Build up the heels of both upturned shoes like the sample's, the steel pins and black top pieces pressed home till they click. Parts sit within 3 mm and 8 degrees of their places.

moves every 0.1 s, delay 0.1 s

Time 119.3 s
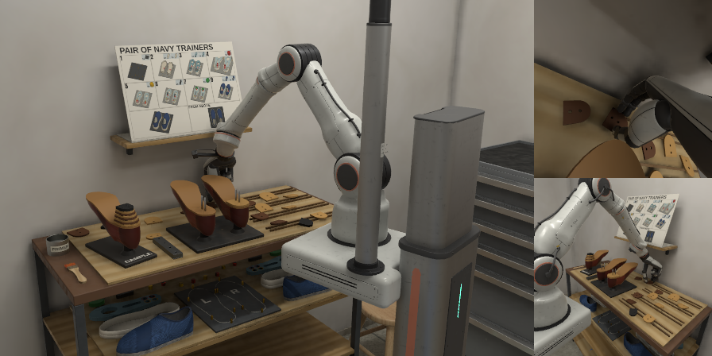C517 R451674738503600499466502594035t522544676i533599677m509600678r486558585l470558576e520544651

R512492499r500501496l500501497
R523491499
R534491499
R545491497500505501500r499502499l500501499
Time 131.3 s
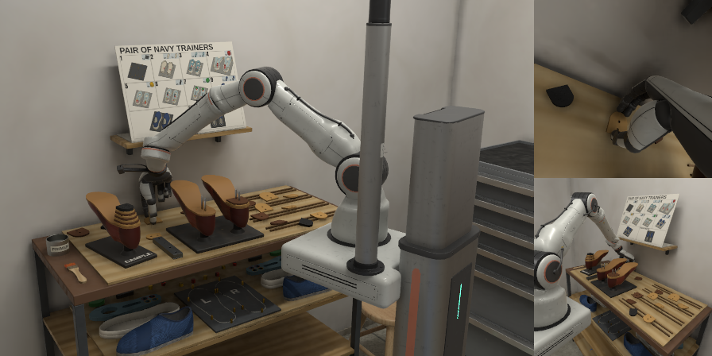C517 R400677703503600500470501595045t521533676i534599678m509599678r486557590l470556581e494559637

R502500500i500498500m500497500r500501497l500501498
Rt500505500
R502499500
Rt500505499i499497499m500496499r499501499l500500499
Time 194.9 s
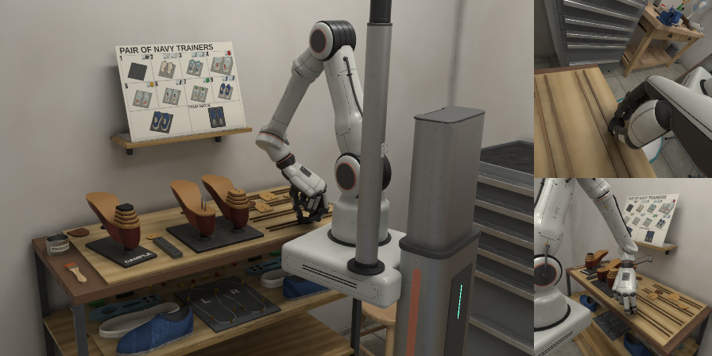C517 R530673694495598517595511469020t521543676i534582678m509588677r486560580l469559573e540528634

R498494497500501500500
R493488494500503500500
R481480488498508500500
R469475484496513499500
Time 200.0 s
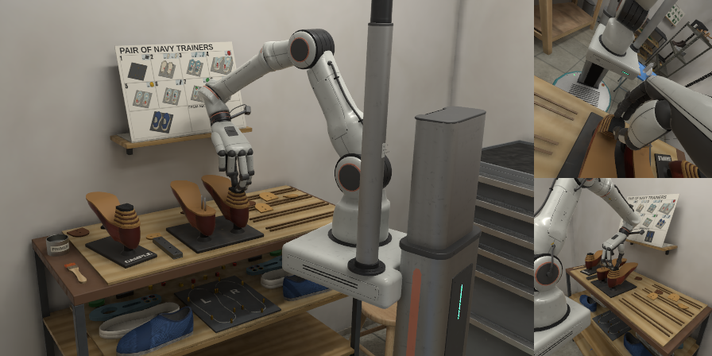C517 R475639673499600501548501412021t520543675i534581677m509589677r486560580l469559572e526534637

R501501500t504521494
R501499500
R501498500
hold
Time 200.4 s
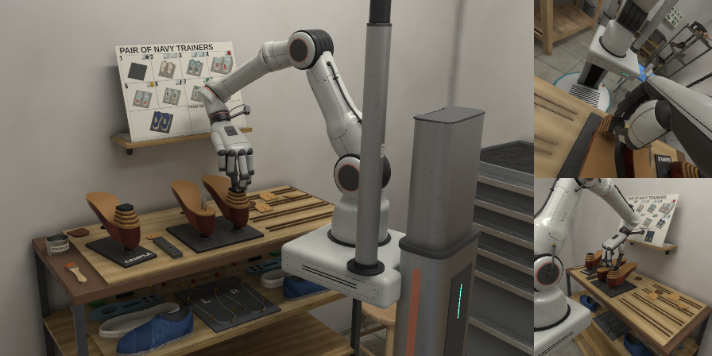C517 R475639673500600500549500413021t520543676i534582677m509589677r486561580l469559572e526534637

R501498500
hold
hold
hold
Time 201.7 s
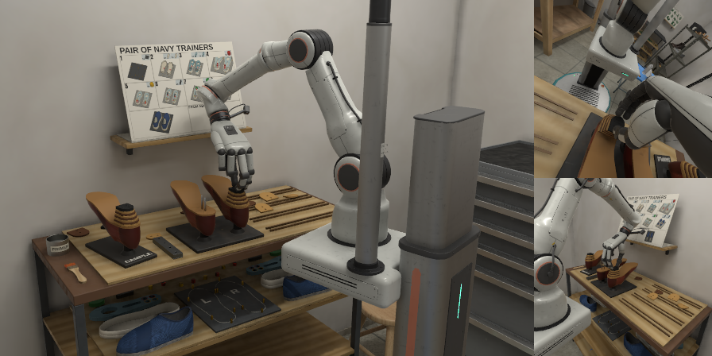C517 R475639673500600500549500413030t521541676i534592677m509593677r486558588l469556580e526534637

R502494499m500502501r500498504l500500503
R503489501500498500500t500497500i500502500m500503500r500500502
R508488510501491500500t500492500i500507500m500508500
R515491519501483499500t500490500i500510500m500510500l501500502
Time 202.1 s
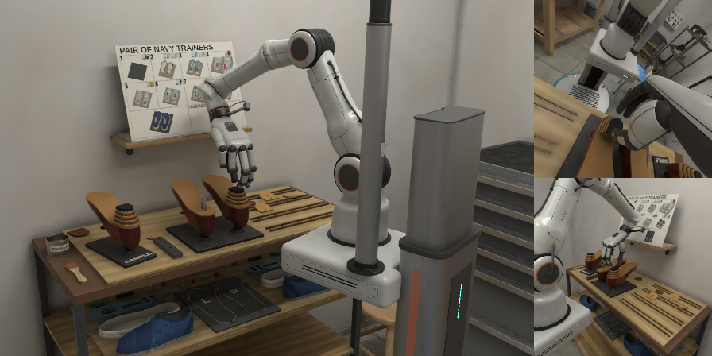C517 R476636674499600500552500414038t521537676i534596678m509596678r486557593l469556583e527534637

R521500526500476498500
R524509530501472498500
R524515530502471497500
R525517529502471496500
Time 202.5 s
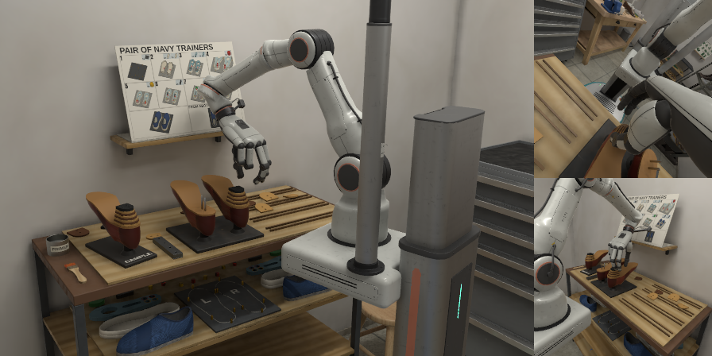C517 R486638687501600501583500444056t521528676i534605678m509605678r486557594l470556584e526534638

R525519528502471496500
R526520526503471496500
R527520525504470496500
R527519525504470496500
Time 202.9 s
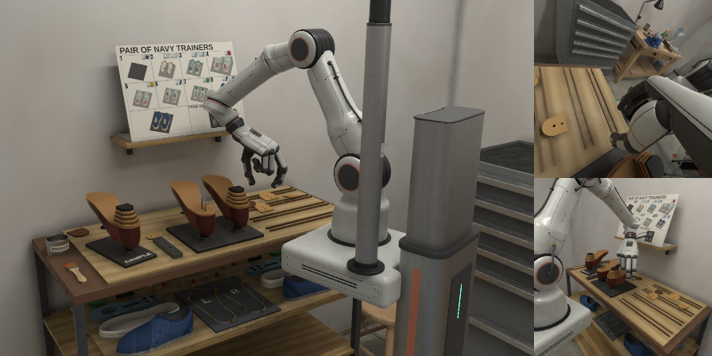C517 R496646698504600504598497479056t521528676i534605678m509605678r486557594l470556584e527534637

R527520526504471496500
R526521528505471496500
R523522532505471496500
R518524536504471496500
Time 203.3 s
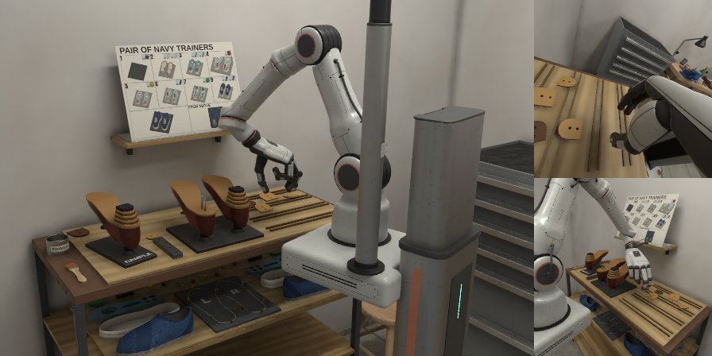C517 R507655711506599511597492523056t521528676i534605678m509605678r486557594l470556584e531531635

R513526542504472496500
R507525545504473496500
R501522548503475497500
R495518550502478499500
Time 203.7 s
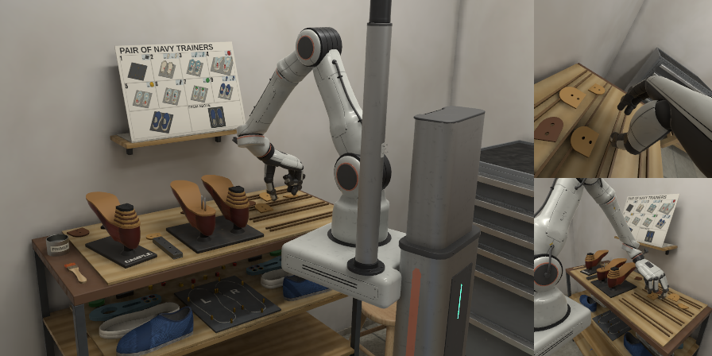C517 R512666731505598517578485561056t521528676i534605678m509605678r486557594l470556584e532533640

R489512549500481501500
R485508547498483503500
R483504543497486504500
R483502538497488505500
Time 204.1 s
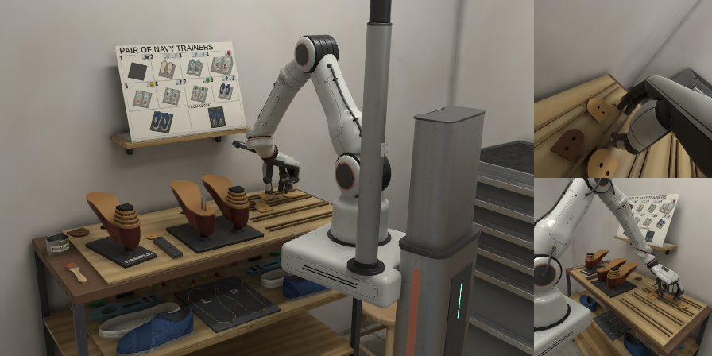C517 R505671754498599513557491582056t521528676i534605678m509605678r486557594l470556584e531540653

R488502526498491504500
R494504514499495503500
R497502506
R499500502
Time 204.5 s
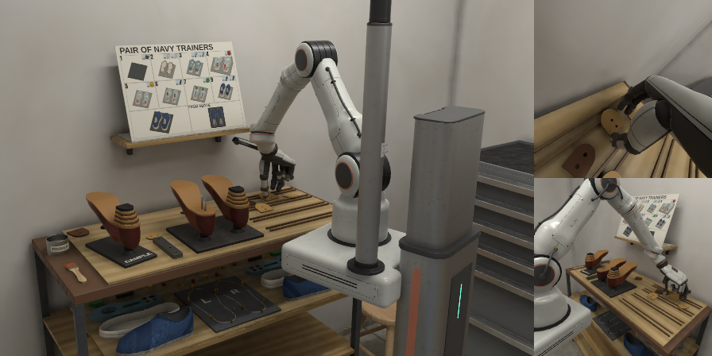C517 R501673762493599509549496587056t521528676i534605678m509605678r486557594l470556584e532543657

R500499499501500501500
hold
hold
hold
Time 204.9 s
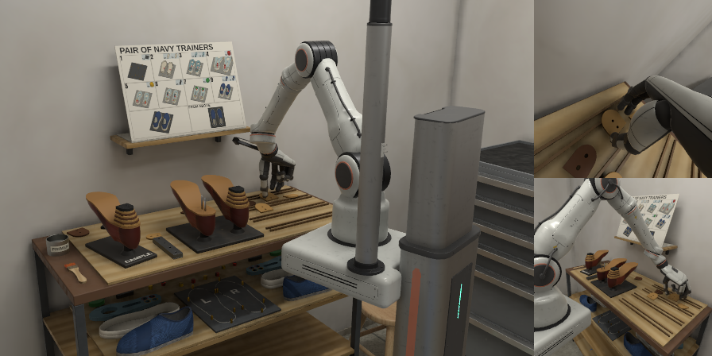C517 R500673762492599510549495587056t521528676i534605678m509605678r486557594l470556584e532543657

hold
hold
R500499499
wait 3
R500501500
R499503501499500501500
R498504503
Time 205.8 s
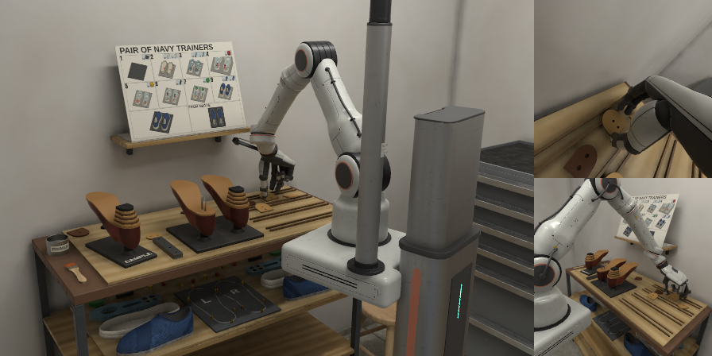C517 R500674762492599510549496587056t521528676i534605678m509605678r486557594l470556584e532543657

R497504504499500501500
R498504502
R500503500t500504500i500498500m500497500
R501502499t500506500i500496500m500495500
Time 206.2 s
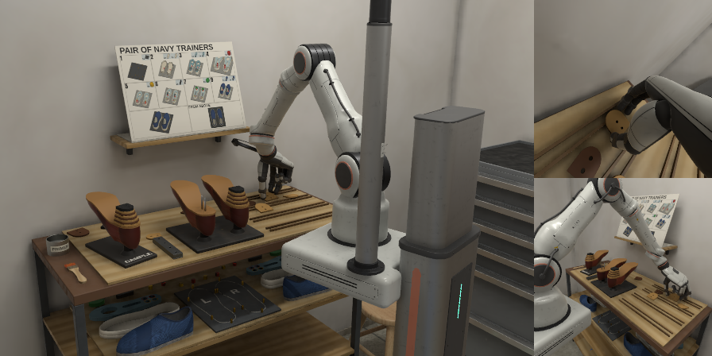C517 R499676763491599508549497587055t521528676i534605678m509605678r486557594l470556584e531545659

R501501500i500496500m500495500
Rt500504500i500501500m500495500
R500500499t500504500m500495500
Rm500499500
Rt500505500
Rt501506499
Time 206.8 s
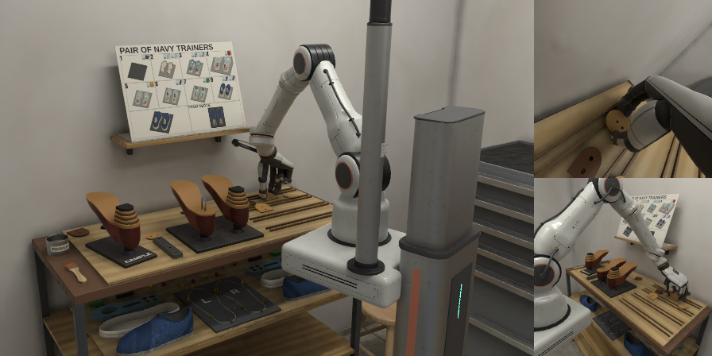C517 R499676763491599508549498587048t521534677i534605678m509601678r486557594l470556584e531545660

hold
Rt501506499
R501499499t500502499m500498499
Rt501507499i499497500m500496499r500500498l500500498
R501498500r500500496l500500496
R501497499t501508499m500496499r500500496
R501497499t501509499i500497500m500496499r500500496l501501496
R501496499t501509498i500497499m500495498r500500496l501501497
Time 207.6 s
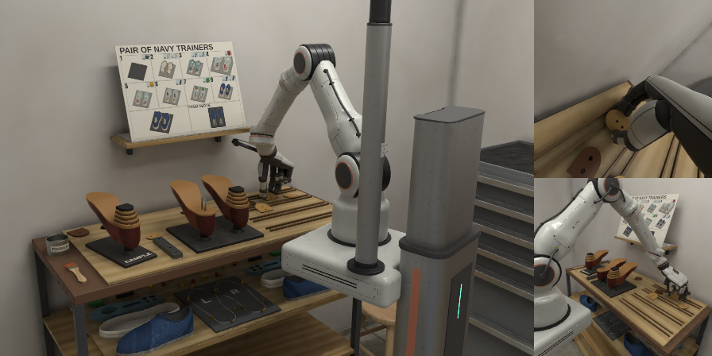C517 R499676763491599508549497587045t521535677i533603678m509600678r486557590l470556581e531545659

R501495499t501509498m500494498r500500496l501501497
R501494499t501510498m500493498r500501496l500501497
R501495499t501511498i500499500r500501496l500501497
hold
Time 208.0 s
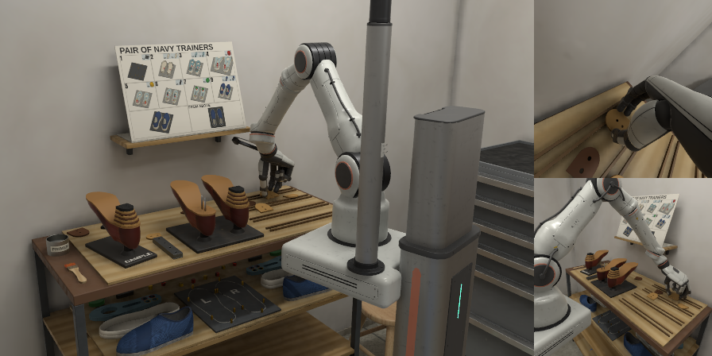C517 R499674763491599508549497587043t522537676i533601677m509602679r486558585l470557577e531544658

Rr499501496l500501497
R500499499
hold
R500498498r500502498l500501499
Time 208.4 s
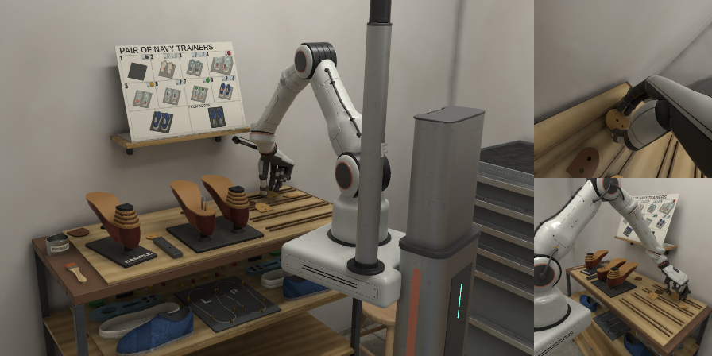C517 R499673763491599508549497587043t522537676i533601677m509602679r486559581l469559573e532544658

R500497494500497499500
R500495488501494497500
R499493480502489495500
R497491471501483494500
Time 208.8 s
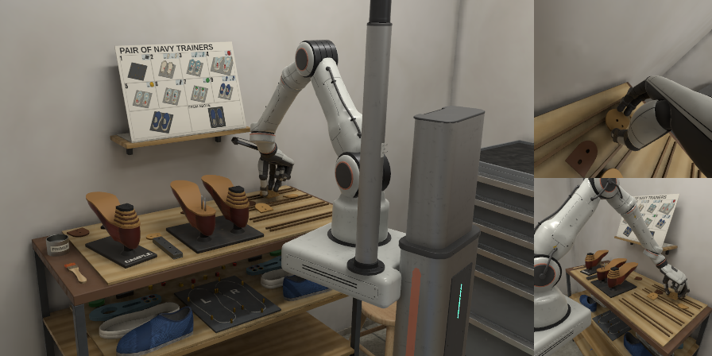C517 R499672758494599509540494591043t522537676i533601677m509602679r486560580l469560573e533540654

R494485466499479494500
R493479464498477494500
R493476465497476495500
R493477468496478497500
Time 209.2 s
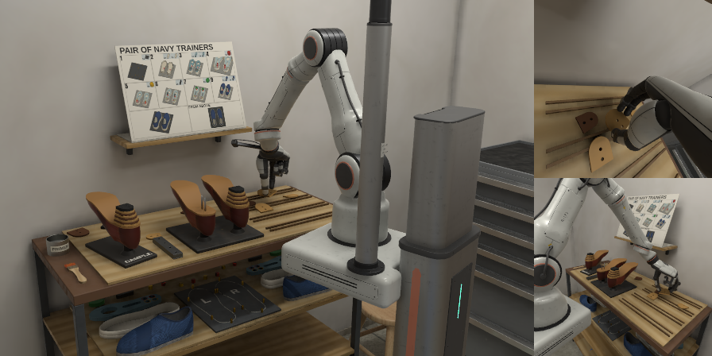C517 R496664743501600507507493600043t522537676i533601677m509602679r486560580l469560573e539531641

R493480474495481498500
R494484478495484498500
R494486482496486498500
R494487483496488498500
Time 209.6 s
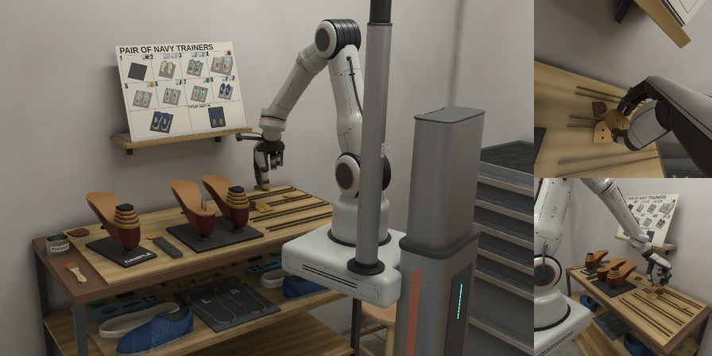C517 R494656733504600502481498598043t522537676i533601677m509602679r486560580l469560573e544527632

R494487484497488499500
R494488484497488499500
R494489485497489499500
R494490485498489499500
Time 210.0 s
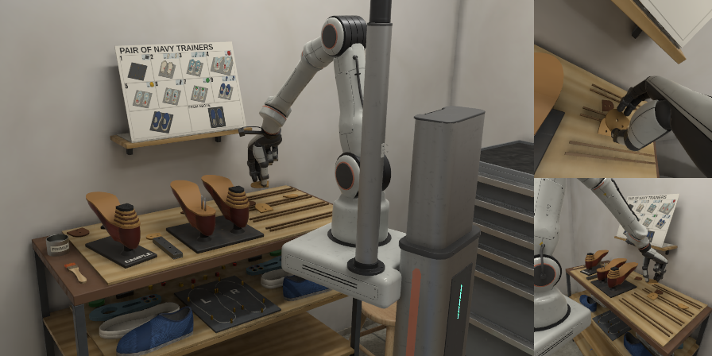C517 R492652727507600500466502594043t522537676i533601677m509602679r486560580l469560573e547525627

R495490486498489500500
R495491486498489501500
R495491487499489501500
R496492487499489501500
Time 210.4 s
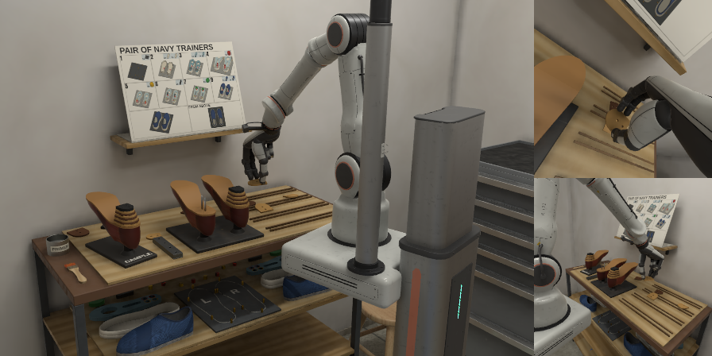C517 R489647720507600500449504586043t522537676i533601677m509602679r486560580l469560573e551523622

R496492487498490501500
R496493488498490501500
R497493488499490502500
R497493487499489502500
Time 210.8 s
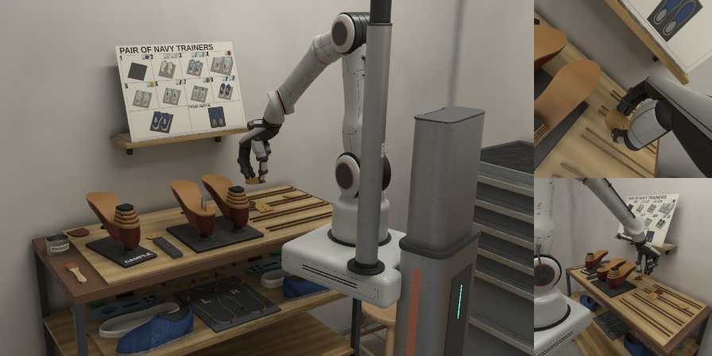C517 R488645715507600500437504577043t522537676i533601677m509602679r486560580l469560573e553523619

R497492486499488502500
R496491486499488502500
R495490485499486502500
R494489483499484502500
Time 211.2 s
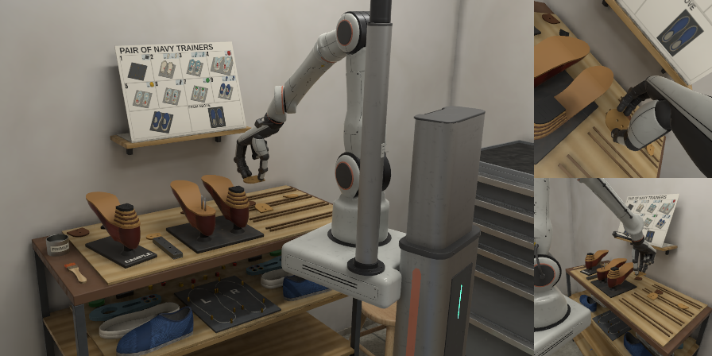C517 R486641708505600501422503562043t522537676i533601677m509602679r486560580l469560573e556522614

R492488480498481503500
R488487477498478503500
R483486475498475503500
R478486473497473502500
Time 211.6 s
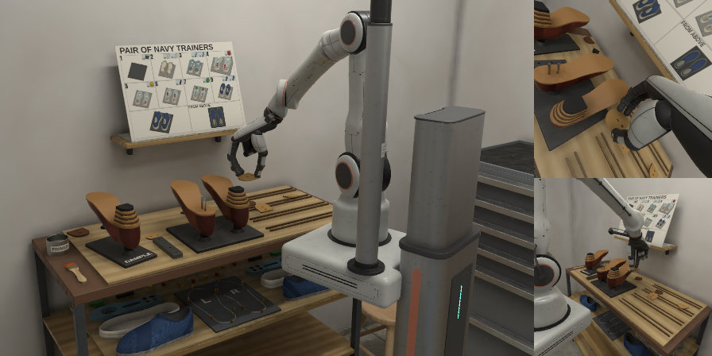C517 R482637699502600502407501538043t522537676i533601677m509602679r486560580l469560573e557522612

R475488472497472501500
R475492470497471501500
R476494469497471501500
R476495468497471501500
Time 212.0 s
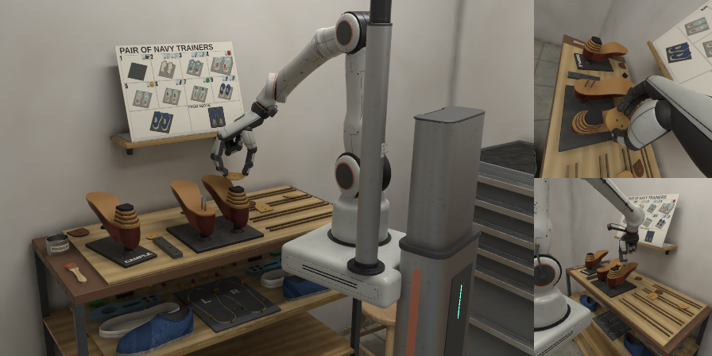C517 R470632685501600500401501490043t522537676i533601677m509602679r486560580l469560573e553522616

R475495466498471501500
R476495466498471501500
R477496466498471501500
R477497466499471501500
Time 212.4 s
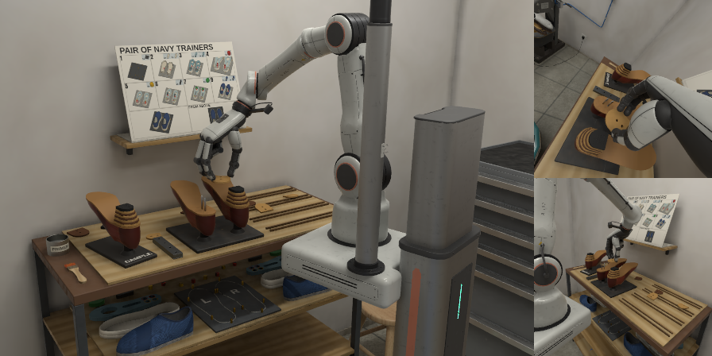C517 R459630670501600500415500448043t522537676i533601677m509602679r486560580l469560573e547524621

R479501467499473501500
R481505470499476501500
R487508479499483501500
R493509489499491500500
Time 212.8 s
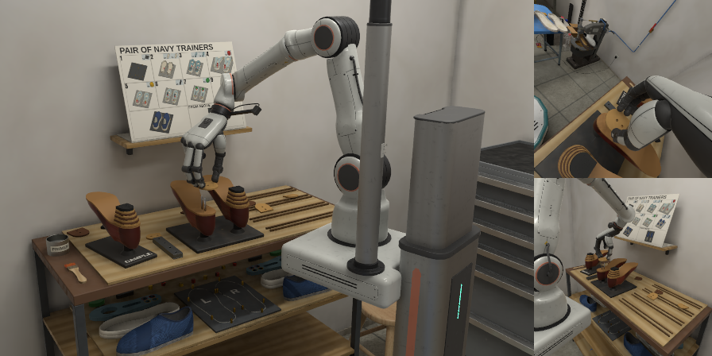C517 R452632658500600501437500423043t522537676i533601677m509602679r486560580l469560573e541526624

R498506496
hold
R501498500499500501500
hold
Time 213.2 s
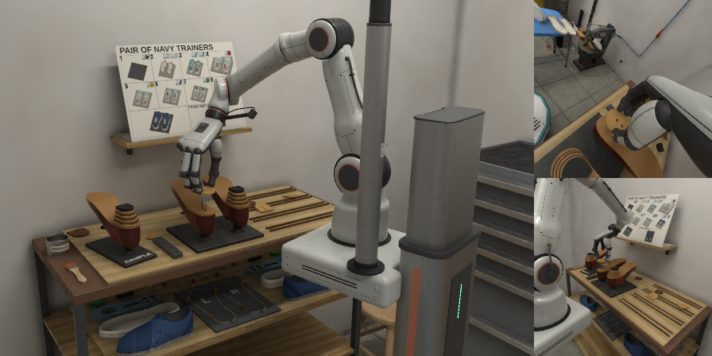C517 R451634656500600500441500419043t522537676i533601677m509602679r486560580l469560573e538527626

hold
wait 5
R502503501
R503507501
R502508500
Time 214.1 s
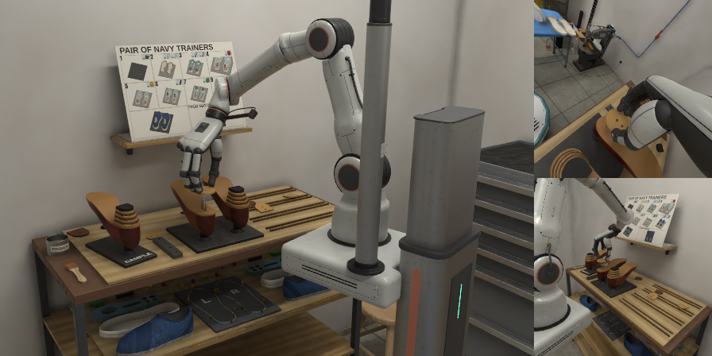C517 R451635657500600500441500419043t522537676i533601677m509602679r486560580l469560573e537527626

R501507500
R501505499
R500503499
R500502499
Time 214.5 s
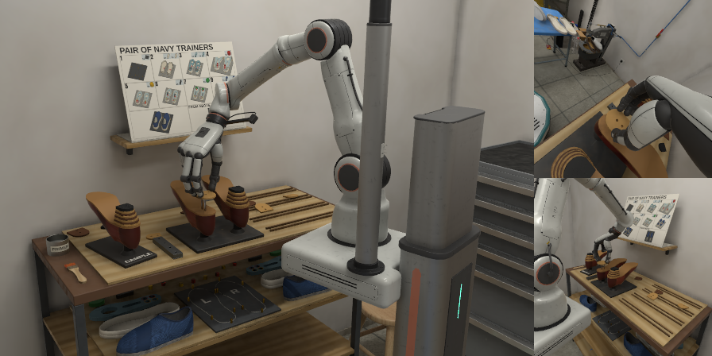C517 R451638657500600500441500419043t522537676i533601677m509602679r486560580l469560573e536527627

R500502500
R501503500
R501504500
hold
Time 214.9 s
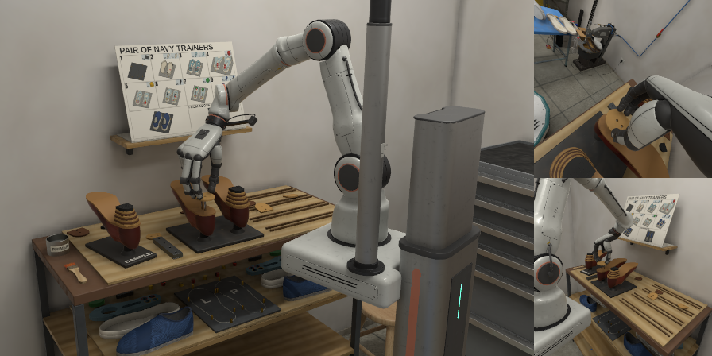C517 R451640657500600500441500419043t522537676i533601677m509602679r486560580l469560573e536528628

hold
hold
R501505500
R501510500
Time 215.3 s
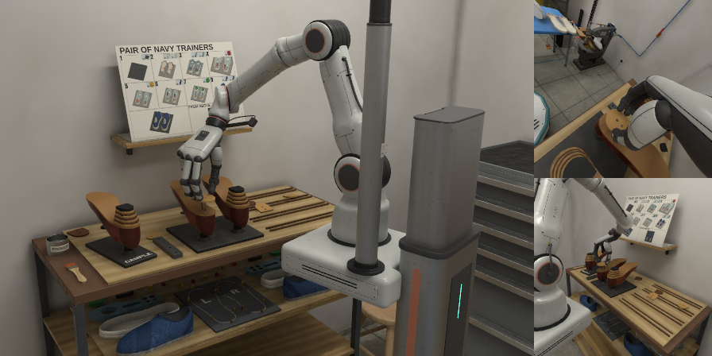C517 R450641657500600500441499419043t522537676i533601677m509602679r486560580l469560573e535528628

R501514500
R501515499
R501514499
R502511500t501510498r499501499
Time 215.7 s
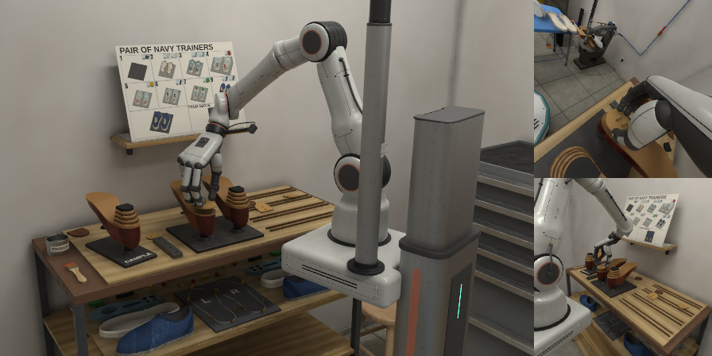C517 R450647656500600500441500419043t522537676i533601677m509602679r486560580l469560573e533529630

R502506500t500505498i499500500m499494498r500500502l501499502
R501501500t500497500i500502501m500499499r500499505l501499505
Rt500491500i500504501m500503499r500499509l502495508
Rt500490501r500498506l501497509
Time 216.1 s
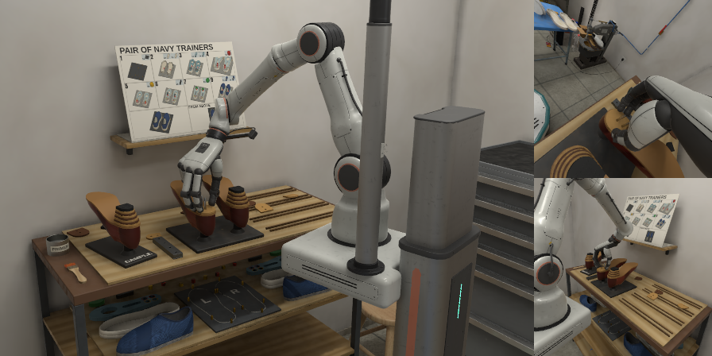C517 R451650656500600500441500419043t522537676i533601677m509602679r486560582l469559575e532529631

Ri501505500r500499503
Rt500497500i501504500r500500503l500500504
Rr500500503
Ri500499500
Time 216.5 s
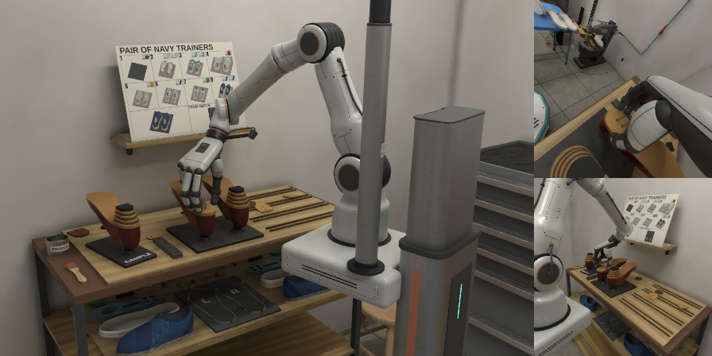C517 R451650657500600500441500419057t521527677i534606678m509605678r486558590l470555584e532529631

Rr500500503
Rr500499502
Rr500499502
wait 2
R501494500
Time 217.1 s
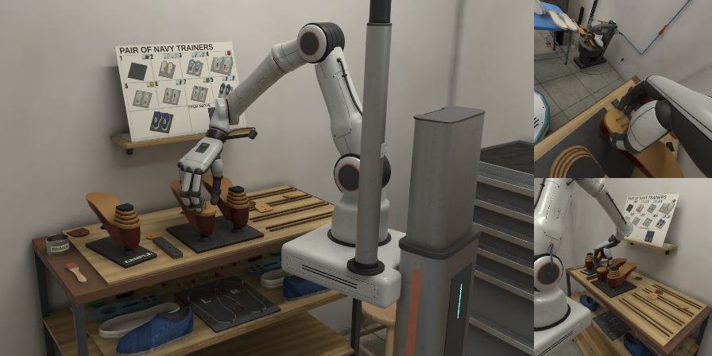C517 R451650657500600500441500419056t521528676i534605678m509605678r486557593l470555584e532529631

R501487500
R501477500
R502469499
R501465500
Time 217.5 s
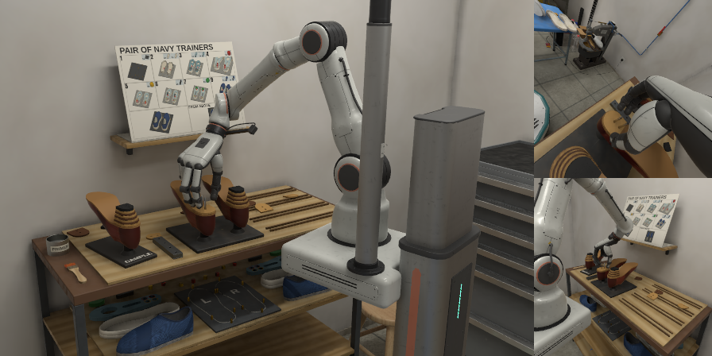C517 R450644657500600500441499419056t521528676i534605678m509605678r486557593l470555584e534528629

R501467500
R501476500
R501485500
R501493500
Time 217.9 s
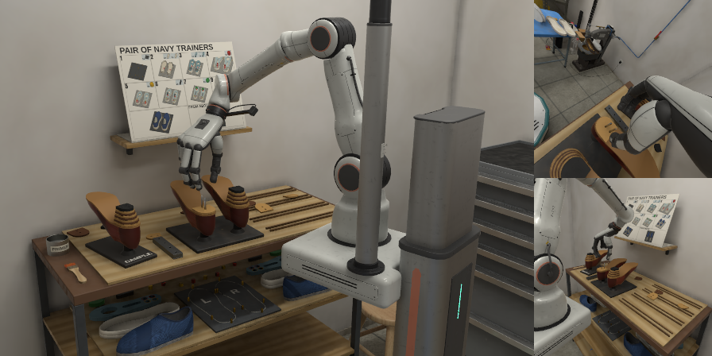C517 R451631657499600500441500419056t521528676i534605678m509605678r486557593l470555584e539526625

hold
hold
B500501500
B502508500
